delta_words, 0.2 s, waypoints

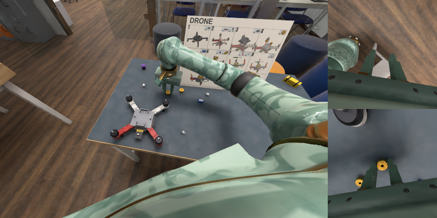R 21 419 376, 0 100 0, -96 0 28, 25. L -606 318 78, 0 100 0, -37 0 93, 31. Base. Head -20 57. Camera 439, 0 84 54, 100 0 0

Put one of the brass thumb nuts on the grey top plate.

R up 1 close 13 B500500500
